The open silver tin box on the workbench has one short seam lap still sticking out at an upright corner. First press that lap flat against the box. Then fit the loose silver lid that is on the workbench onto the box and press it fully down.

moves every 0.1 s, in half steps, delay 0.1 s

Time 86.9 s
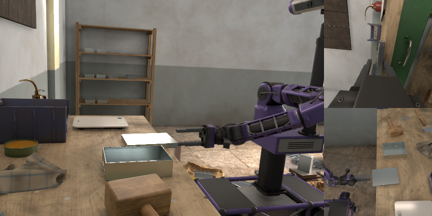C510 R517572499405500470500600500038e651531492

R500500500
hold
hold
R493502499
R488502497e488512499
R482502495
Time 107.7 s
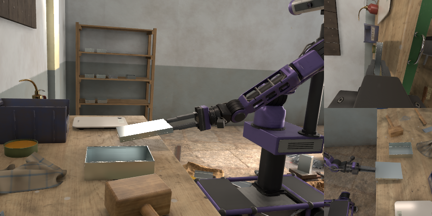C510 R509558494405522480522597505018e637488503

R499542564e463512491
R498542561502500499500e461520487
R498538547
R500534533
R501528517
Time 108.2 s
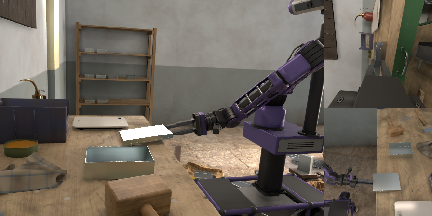C510 R509569509404522480521597506018e627493499

R500522504
R499512498
R500504500499500498500
hold
hold
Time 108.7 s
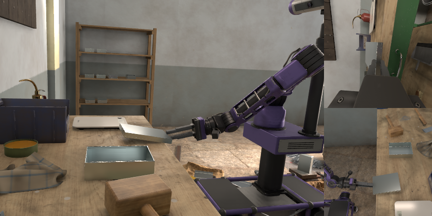C510 R509573510405523480522597505013e626495499

hold
R500500500500500500500
hold
hold
hold
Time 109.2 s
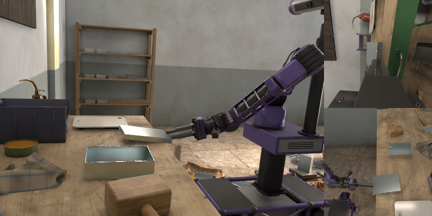C510 R509572510405523480522597505013e626495499

hold
R500500500
hold
R500498500
R503496501
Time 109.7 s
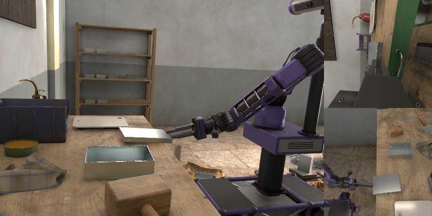C510 R509572510405523480522597505013e626495499

R510492502
R516484501502498499511
R516472492509492496500
R511460481519486493500
R508450470527480492500e520428548
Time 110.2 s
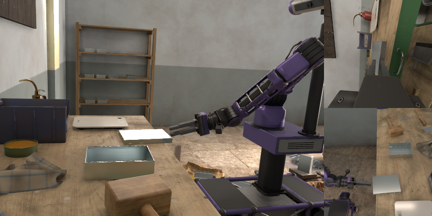C510 R512566509407527477524596513019e629485504

R505446458534474488500e518418562
R497454451538472487500e505422566
R488466446538470487500e487434561
R483482440538470487500
R479492437540470486500
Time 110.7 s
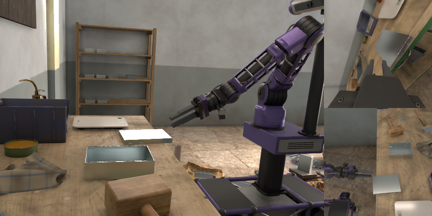C510 R511555495418547466526582551024e628467520

R477498436539470484500
R476500439537470485500
R479500446532474487500
R482498453529478491500
R484496457527480492500
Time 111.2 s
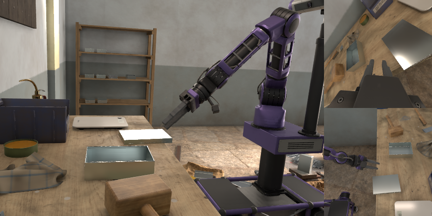C510 R504554480433567467517557580024e609460534

R483496455526478490500
R481496449528476489500e410518540
R479498446532474487500e419534511
R480500439535470486500
R476498439537470485500
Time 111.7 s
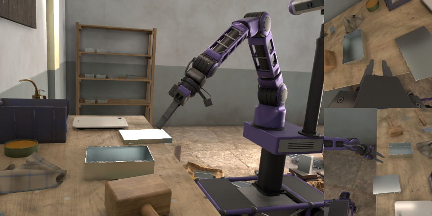C510 R499553466447581475502530595024e586466541

R475498437540468486500
R476502440536470487500
R474508448529476491500
R477516456522484494500
R481522469512492497500
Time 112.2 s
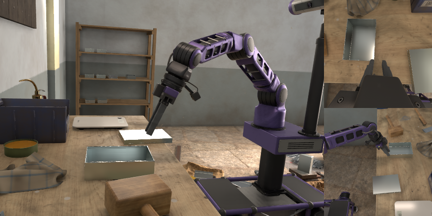C510 R492555452461592491481502598024e572491526

R487518482504496500500
R492508493
hold
hold
R495508498
R490518498
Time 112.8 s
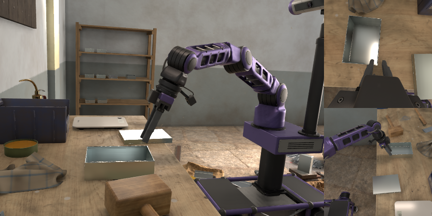C510 R490557450462592492479500598024e571499522

R487530495
R484532494499500503500
R481538493
R482536495
R485530496
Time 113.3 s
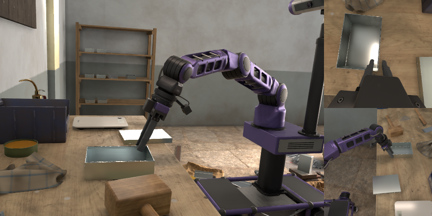C510 R486566448461592492479500598024e568507520

R490522498499500503476
R495512498
hold
hold
R500500500
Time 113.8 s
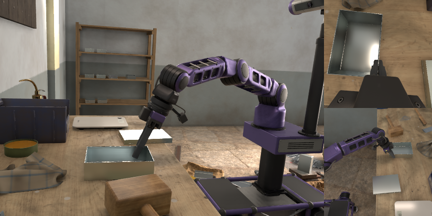C510 R484570448460591492479500598002e568510519

R501494502500500504500
R504488505498500510500
R508478512494498520500
R510474517491498528500
R515476526492500535500
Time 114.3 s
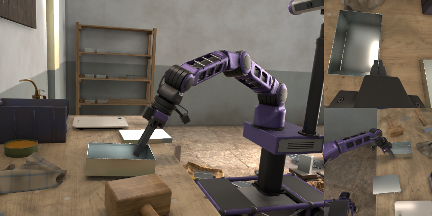C510 R485567449450586489478500598002e573492523

R515488533493500537500
R514492535492500539500
R513494533491500537500e597466461
R513494527493500532500e589488454
R509496524494500525500
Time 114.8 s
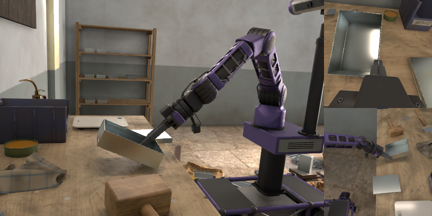C510 R489564458424562483478500597002e596479517

R506500522495500522500
R507496523496502520500e587542440
R504492522498504519500e533510485
R502490519495502518500e493486512
R502492510494500516500
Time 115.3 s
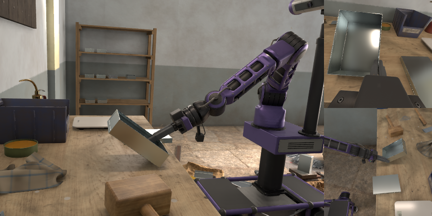C510 R491563463413546481478499598002e610483508

R506496508494500516500
R507496514494500520500e484492512
R509496524494500529500e473494513
R511498532493500537500e465504510
R513500533492498539500e448512511
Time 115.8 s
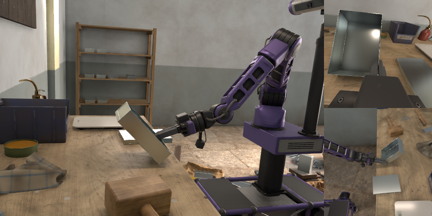C510 R493562468406525479478500598002e605482511

R513500533490498540500e425518520
R513500533490498540500e411530522
R515502533490500540500e410544520
R516502534490500540500e415554518
R514502535490500540500e425564513
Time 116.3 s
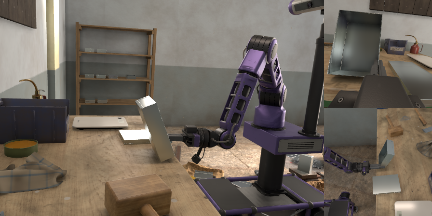C510 R498562477404488477477500597002e583492516

R514502531491498537500e436566510
R514506525493500532500e452560507
R508510518495500522500e467548505
R504514509499500512500e482534500
R500520504e490522498
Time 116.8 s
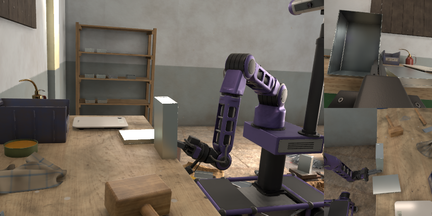C510 R501563483412459478475500597002e571506517

R499524503502502499500
hold
hold
R498514501
R500508500505500496520
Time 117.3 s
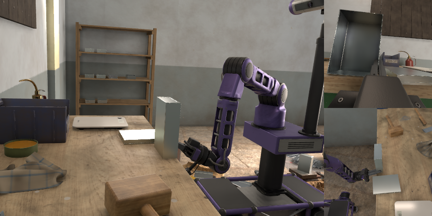C510 R501564483412457478476501597002e571507518

R500506500
hold
hold
R500498500
R512494503
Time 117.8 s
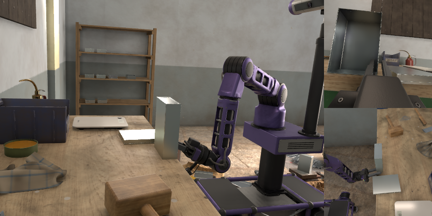C510 R501564483412459478475500597022e571506518

R525492506
R537486509501502497500
R543482511501502493500
R537476509503500483500
R527470505506500471500
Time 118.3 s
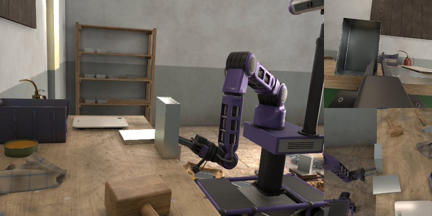C510 R510561485410463478476500597022e575497519

R517466503509500463500
R512466501510500456500
R511466499511500453500
R511464499513500452500
R510466498514500454500
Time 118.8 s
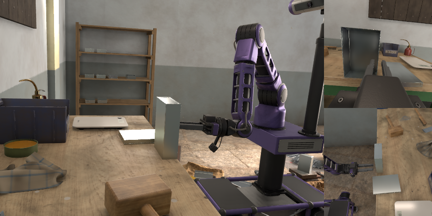C510 R514552486403502476476500597022e587467537

R508466498511502453478
R507468497511500453500
R505468497511500453500
R502466495509500454500
R500466491508500456500
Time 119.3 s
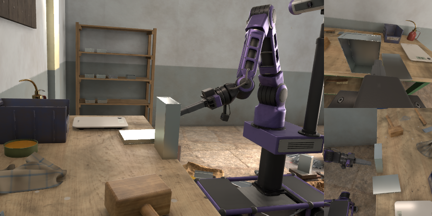C510 R515542486413545480477499597000e603452555

R497468495510500460500
R497468495510498460500
R498468496510498460500
R500466496511500457500
R500466496511500453500e445520506
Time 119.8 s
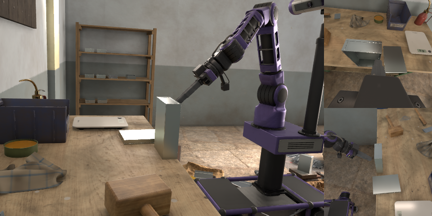C510 R515533485436575485477500597000e601451560

R497470495512498450500
R489476492511498453500
R480486485511500453500
R471496485510500456500
R467504487511500462500
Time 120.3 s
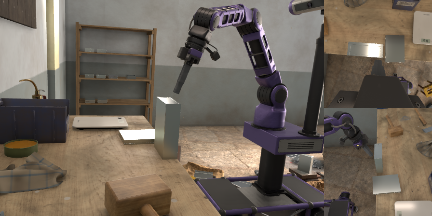C510 R512526482476597494476500597000e579465553

R468504488509500467500
R473504489506500475500
R480504494506500484500
R492502497503500492500
hold
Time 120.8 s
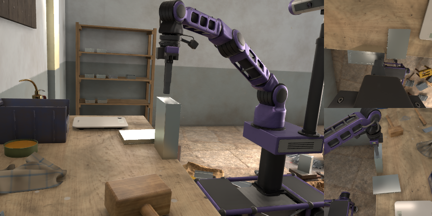C510 R505527480500600500476500597000e566487538

hold
hold
R498508501
R500514500
R500518500
